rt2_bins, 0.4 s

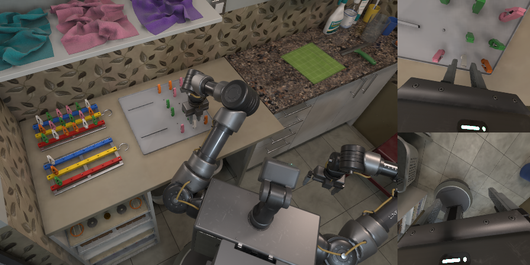R 386 -244 882, 0 0 -100, 0 -100 0, 110. L 490 362 926, 0 0 -100, 74 -68 0, 30. Base. Camera -297 114 1977, 56 16 -81, 34 -94 6

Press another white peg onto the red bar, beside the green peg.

0 128 128 128 128 128 128 0 128 128 108 128 128 128 185 128 128 128
